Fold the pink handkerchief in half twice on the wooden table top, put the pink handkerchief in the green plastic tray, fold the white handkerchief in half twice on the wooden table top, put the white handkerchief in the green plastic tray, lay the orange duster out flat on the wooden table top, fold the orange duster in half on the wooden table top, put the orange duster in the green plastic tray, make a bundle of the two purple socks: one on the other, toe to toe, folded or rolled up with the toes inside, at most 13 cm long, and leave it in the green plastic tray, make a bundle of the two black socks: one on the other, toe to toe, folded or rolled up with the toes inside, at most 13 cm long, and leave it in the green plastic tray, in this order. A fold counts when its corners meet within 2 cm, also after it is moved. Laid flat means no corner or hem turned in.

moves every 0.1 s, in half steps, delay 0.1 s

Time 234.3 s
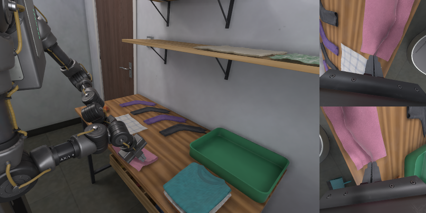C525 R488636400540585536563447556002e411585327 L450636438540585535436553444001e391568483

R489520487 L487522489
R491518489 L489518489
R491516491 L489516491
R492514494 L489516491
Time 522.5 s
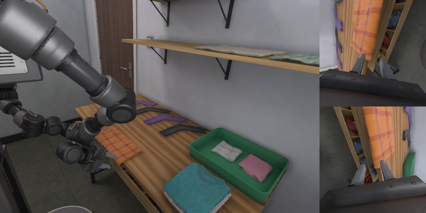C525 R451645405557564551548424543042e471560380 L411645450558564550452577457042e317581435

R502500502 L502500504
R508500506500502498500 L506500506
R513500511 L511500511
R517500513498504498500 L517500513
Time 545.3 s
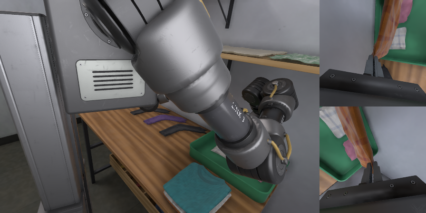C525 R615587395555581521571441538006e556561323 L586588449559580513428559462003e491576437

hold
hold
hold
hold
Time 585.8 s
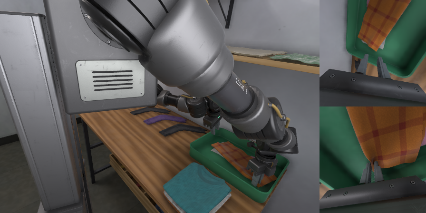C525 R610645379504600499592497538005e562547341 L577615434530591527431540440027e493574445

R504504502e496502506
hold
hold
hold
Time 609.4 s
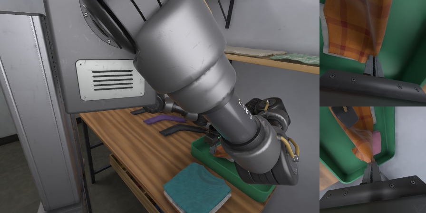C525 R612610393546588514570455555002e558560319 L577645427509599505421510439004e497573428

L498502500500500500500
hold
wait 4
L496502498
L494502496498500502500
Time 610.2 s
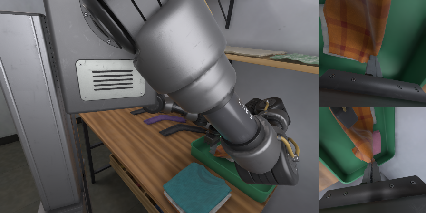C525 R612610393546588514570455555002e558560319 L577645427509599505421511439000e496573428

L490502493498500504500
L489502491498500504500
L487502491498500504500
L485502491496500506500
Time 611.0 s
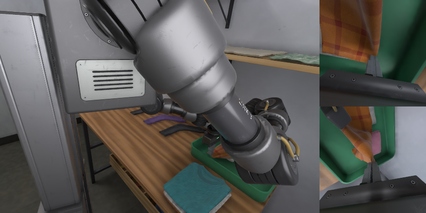C525 R612610393546588514570455555002e558560319 L573645425505600502421505439000e494575427

hold
hold
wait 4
L498494498500500500510
L498486498500500500508
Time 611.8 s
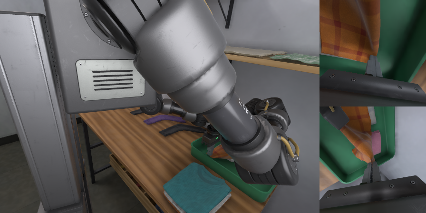C525 R612610393546588514570455555002e558560319 L572645424504600501421504439000e494575426

L500480500
L502478502500500500526
L506478504
L512482505
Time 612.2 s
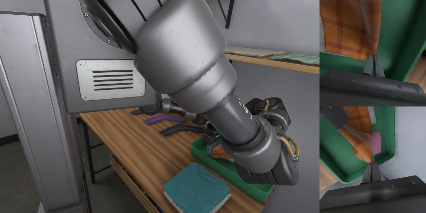C525 R612610393546588514570455555002e558560319 L572641424504600501421504439006e493575426

L510494505
L506510502
L502520500
L500520500
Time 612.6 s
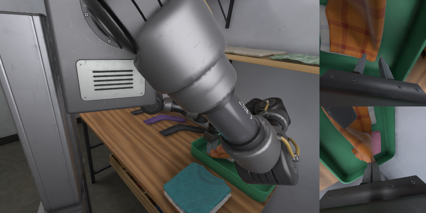C525 R612610393546588514570455555002e558560319 L574640425504600501421504439036e495574427

L498514500
L498506500
hold
hold
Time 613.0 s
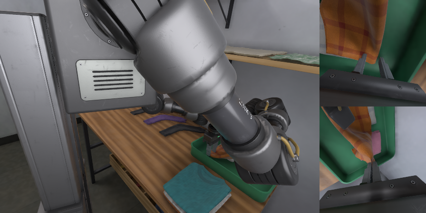C525 R612610393546588514570455555002e558560319 L574643425504600501421504439036e495574427

L500504500
L498508500
L498512498
L498510498
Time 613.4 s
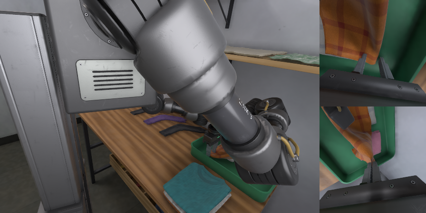C525 R612610393546588514570455555002e558560319 L574644425504600501421504439036e496574427

L498506498
hold
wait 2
L500504500500500502496
L500504500500500500492
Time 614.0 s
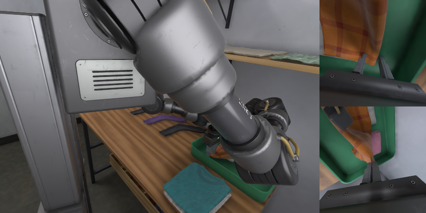C525 R612610393546588514570455555002e558560319 L574645424504600501421504439036e495574427

hold
L498504502500500500496
hold
L500504502500500500495
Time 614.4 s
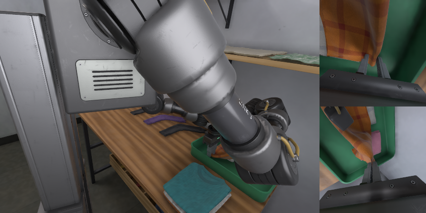C525 R612610393546588514570455555002e558560319 L574645424505600502421505439025e496574427

hold
L500504502500500500496
hold
L500504502500500500496
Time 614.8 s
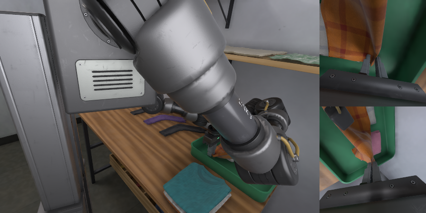C525 R612610393546588514570455555002e558560319 L574645425505600502421505439016e496574427

hold
L500504500500500500497
L500504502
L500504502500500500497
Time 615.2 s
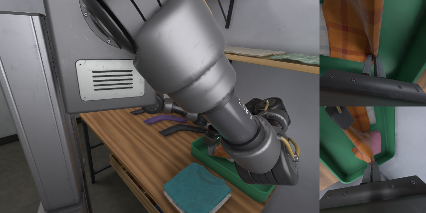C525 R612610393546588514570455555002e558560319 L575645425505600502421505439009e496574427

hold
hold
L500504500
hold
L500504500500500500508
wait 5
L500504500500502500490
hold
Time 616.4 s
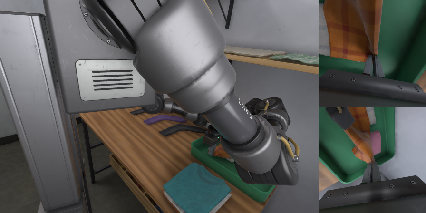C525 R612610393546588514570455555002e558560319 L575645425506600502421506439006e496574427

hold
hold
hold
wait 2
R502500498500498500500 L498496502502500498500
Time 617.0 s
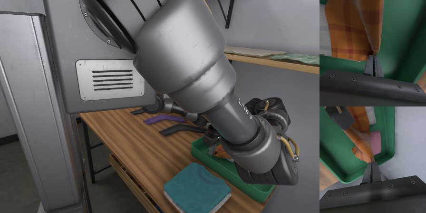C525 R612610393546588514570455555002e558560319 L575645425506600502421506439003e496574427

L498488502
R504500496 L500482502502498498500
R504498496 L502478502502498496500
R504498496502498500500 L502476506504498496500
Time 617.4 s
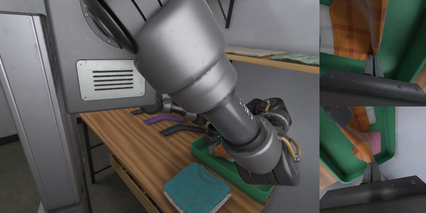C525 R612610392546588515570455556002e558559319 L575642425507600504421508439003e494575428

R504498496 L502474506504498496500
R504500496502496500500 L501472508504498494500
R506500496 L502470506504500494500
R508498497502496502500 L503468508505498492500
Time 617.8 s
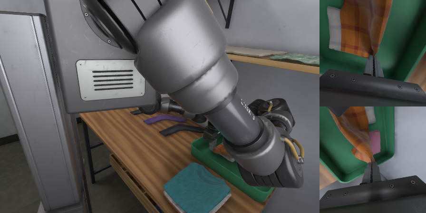C525 R613610392545588517569454556002e559559317 L575637427511599507422513438003e492576429

R510498497502498504500 L505466510506498492500
R512498497502496504500 L507464516506498492500
R514498499502496504500 L511460519509498491500
R516496501504496504500 L511460521509496491500
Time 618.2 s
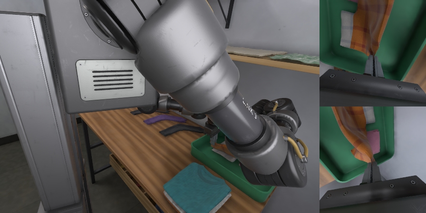C525 R616610391543589518568455557002e560558317 L576630429516598511424519438003e491576432

R518496503504496504500 L513460521509496489500
R520496505504496504500 L514458525509496489500
R520496505504496504500 L514458525509498491500
R520496507504496504500 L516458525506498492500
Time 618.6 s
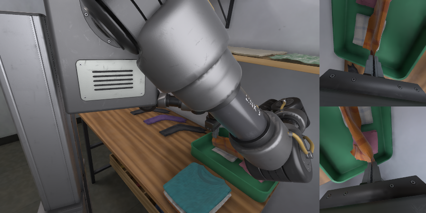C525 R619609392539589522568456558002e562556318 L579621434523596518427529438003e490576438

R521496509504496502500 L517458523506498492500
R523496510502496502500 L517460523507498490500
R521496511502496502500 L516464525506500492500
R521494513504496502500 L516470525506500492500
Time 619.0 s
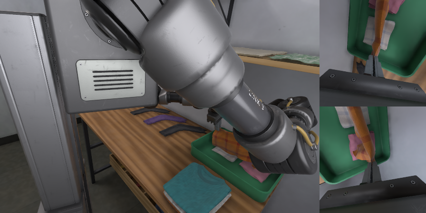C525 R624608394537590524568456559002e565553320 L582613438528593522430536438003e492574444

R519496515 L519476523506498492500
R519498515 L519484521
R519498515502498500500 L519490519502500496500
R517498515 L519494519502500498500
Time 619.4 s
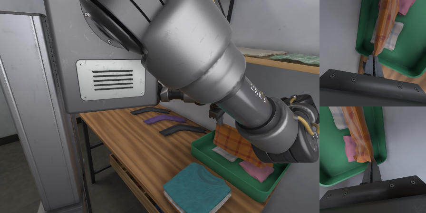C525 R628608397535590527567456559002e567549323 L586609443532591526432541439003e494573447

R517498515 L519494519504500498500
R517498515500500500500 L519494517
R517498513 L517496515502500498500
R515498515 L515498515
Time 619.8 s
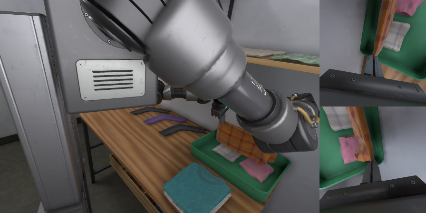C525 R631608400535590528567456559002e568546327 L590608447533591527432543440003e497571448

R513500511500500502500 L513498515502500498500
R510498507 L509498509
L504500504500500498500
hold
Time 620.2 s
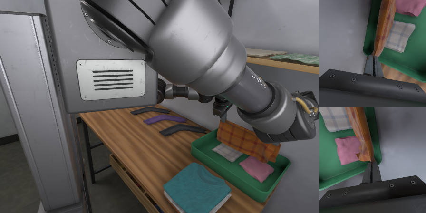C525 R634607402534590528568456559002e569542332 L592608449534590528433544441003e498570448

hold
hold
R500500500
hold
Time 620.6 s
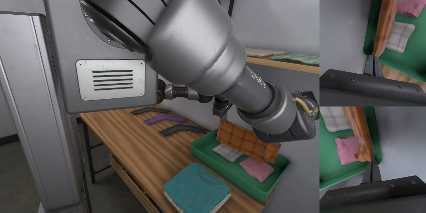C525 R634607402534590528568456559002e569542332 L592608449534590528433544440003e498570448

hold
hold
hold
hold
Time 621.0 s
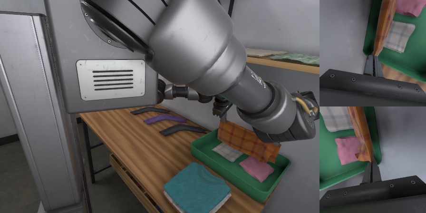C525 R634607402534590528568456559002e569542332 L592608449534590528433544440003e498570448

hold
hold
hold
hold
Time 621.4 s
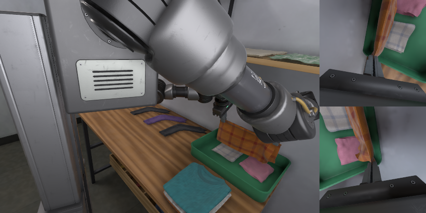C525 R634607402534590528568456559002e569542332 L592608449534590528433544440003e498570448

hold
hold
hold
hold
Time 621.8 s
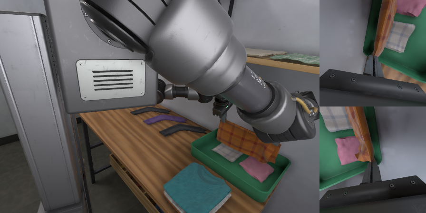C525 R634607402534590528568456559002e569542332 L592608449534590528433544440003e498570448

hold
hold
hold
L498500498
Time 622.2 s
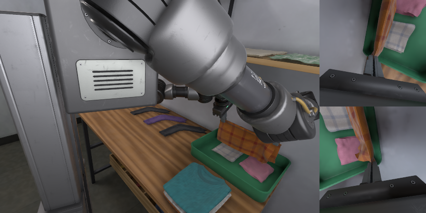C525 R634607402534590528568456559002e569542332 L592608449534590528433544440003e498570448

R494500494 L494500494500500502500
R489500485498500502500 L489500487
R483500479498500504500 L483498479498500504500
R481498477498500504500 L479498477498500504500
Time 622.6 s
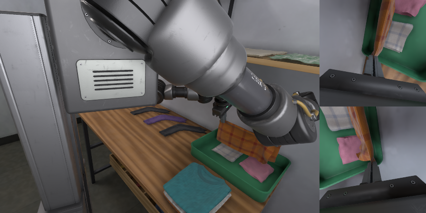C525 R632607400533590527568457560002e569543330 L591608447533590527432543440003e498570448

R478500475496500504500 L478498475496500506500
R476500470496500506500 L476500472496500506500
R470502468494500506500 L472502468495498508500
R468500464494500506500 L468502464495498508500
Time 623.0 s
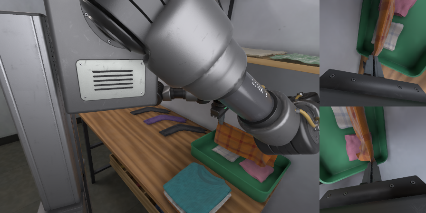C525 R628607395530592525569461560002e569546326 L586608442530592525431539439003e496572446

R464500464494500508500 L464500462495500508500
R460500461494498508500 L460500461495500508500
R460502461494498508500 L458502463494500508500
R458506463491500509500 L458504463493500510500
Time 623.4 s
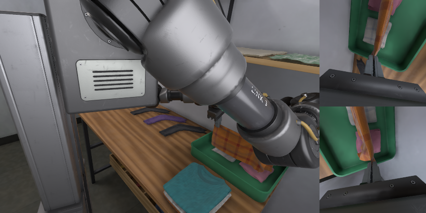C525 R620607387526594521570466563002e567549321 L579608434525594522429533437003e493574444

R460506465491500509500 L460506465493500510500
R462508470493500510500 L464510468494500508500
R468510474494500508500e517482477 L466510472494500508500e485510491
R469510476494500508500e534462468 L470510474494500508500
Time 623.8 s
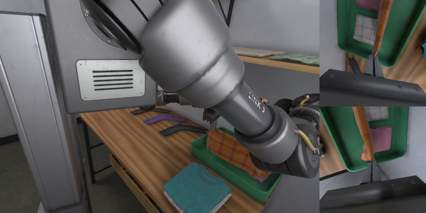C525 R613609380521596517572473564002e565552319 L571609427519597517428526436003e490576440

R476508474494500506500e534460468 L473508478496500506500
R477510479495500508500e524472475 L477510481496500506500
R479508483496500506500e517478481 L479508483496500504500
R481506485e511484487 L483506485496500504500
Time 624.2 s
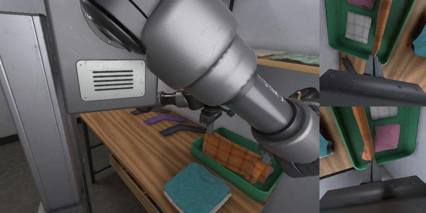C525 R607611376517598512573479565002e571545312 L566611422515598513427520435003e486578438

R489502489498500502500
L496502496
hold
hold
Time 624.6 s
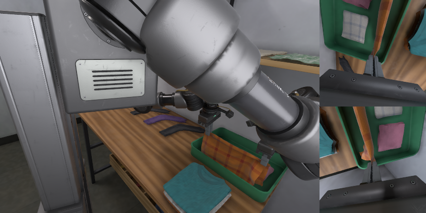C525 R606612374516598512574480565002e572544311 L564612421514598513426519435003e486578437

hold
hold
R500500500
hold
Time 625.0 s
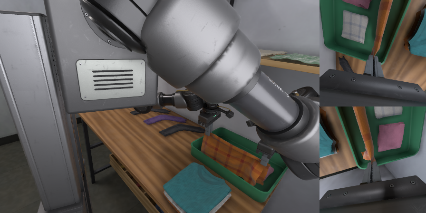C525 R606612374516598512574480565002e572544311 L564612421514598513426519435003e486578437

hold
hold
hold
hold
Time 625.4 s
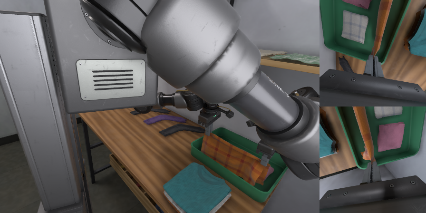C525 R606612374516598512574480565002e572544311 L564612421514598513426519435003e486578437

hold
hold
hold
hold
R502504502 L502504502
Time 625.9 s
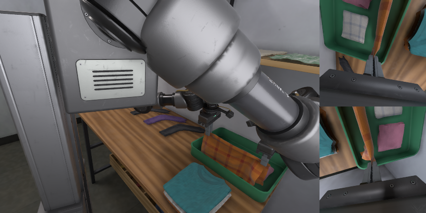C525 R606612374516598512574480565002e572544311 L564612421514598513426519435003e486578437

R506508504e506492504 L504508504
R508512506e508488506 L508512506
R509512509e508488506 L507512508
R509514509 L509514509
